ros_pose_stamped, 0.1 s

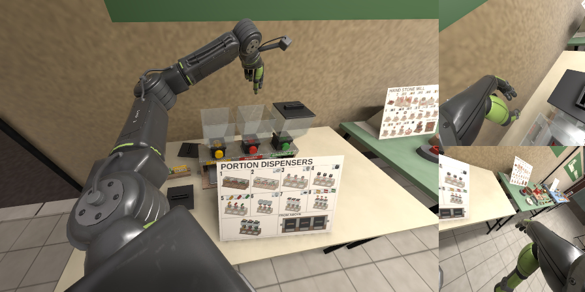R 330 -297 329, 0 1 -100, 100 1 0, 96, tips 15 -26 115, 21 120 115, 4 120 116, -13 121 113, -28 116 93. L 601 391 380, 16 -7 -98, -88 -46 -11, 27, tips 15 -26 124, 24 -68 125, 6 -68 125, -10 -40 66, -22 -39 60. Base. Head 47 43. Camera 79 61 615, 50 53 -68, 73 -68 0
right_pose: {position: {x: 0.3301, y: -0.2974, z: 0.3286}, orientation: {x: -0.705, y: -0.709, z: -0.001, w: 0.003}}
right_gripper: {position: 0.0960}
right_thumb: {thumb_x: 0.0151, thumb_y: -0.0261, thumb_z: 0.1149}
right_index: {index_x: 0.0208, index_y: 0.1198, index_z: 0.1150}
right_middle: {middle_x: 0.0035, middle_y: 0.1201, middle_z: 0.1162}
right_ring: {ring_x: -0.0129, ring_y: 0.1209, ring_z: 0.1128}
right_little: {little_x: -0.0278, little_y: 0.1161, little_z: 0.0932}
left_pose: {position: {x: 0.6005, y: 0.3914, z: 0.3800}, orientation: {x: -0.851, y: 0.517, z: -0.089, w: 0.010}}
left_gripper: {position: 0.0265}
left_thumb: {thumb_x: 0.0147, thumb_y: -0.0262, thumb_z: 0.1244}
left_index: {index_x: 0.0239, index_y: -0.0677, index_z: 0.1253}
left_middle: {middle_x: 0.0064, middle_y: -0.0678, middle_z: 0.1253}
left_ring: {ring_x: -0.0100, ring_y: -0.0400, ring_z: 0.0658}
left_little: {little_x: -0.0216, little_y: -0.0391, little_z: 0.0597}
base: {forward: 0.0000, left: 0.0000, turn_left: 0.000}
head: {pan: 0.818, tilt: 0.751}

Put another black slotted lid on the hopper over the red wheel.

right_pose: {position: {x: 0.3298, y: -0.2972, z: 0.3288}, orientation: {x: -0.705, y: -0.709, z: 0.000, w: 0.003}}
right_index: {index_x: 0.0208, index_y: 0.1196, index_z: 0.1151}
right_middle: {middle_x: 0.0035, middle_y: 0.1200, middle_z: 0.1162}
right_ring: {ring_x: -0.0128, ring_y: 0.1209, ring_z: 0.1127}
right_little: {little_x: -0.0287, little_y: 0.1178, little_z: 0.0915}
left_pose: {position: {x: 0.5801, y: 0.4343, z: 0.3664}, orientation: {x: -0.810, y: 0.582, z: -0.072, w: 0.028}}
left_gripper: {position: 0.0263}
left_thumb: {thumb_x: 0.0148, thumb_y: -0.0262, thumb_z: 0.1244}
left_index: {index_x: 0.0239, index_y: -0.0678, index_z: 0.1253}
left_middle: {middle_x: 0.0063, middle_y: -0.0677, middle_z: 0.1248}
left_ring: {ring_x: -0.0102, ring_y: -0.0400, ring_z: 0.0651}
left_little: {little_x: -0.0214, little_y: -0.0396, little_z: 0.0590}
base: {forward: 0.0001, left: -0.0001, turn_left: 0.001}
